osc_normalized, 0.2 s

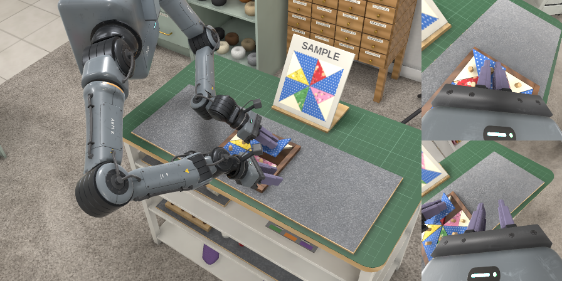R 441 -271 155, 74 30 -60, 37 -93 0, 30. L 441 -63 83, 78 -14 -61, -18 -98 1, 12. Base. Camera 420 -1189 1217, -12 70 -70, 99 7 -9

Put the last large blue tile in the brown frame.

[0.000, 0.000, 0.000, 0.000, 0.000, 0.000, 0.35, 0.033, -0.043, -0.091, -0.001, 0.001, 0.025, 1.00, 0.000, 0.000, 0.000]
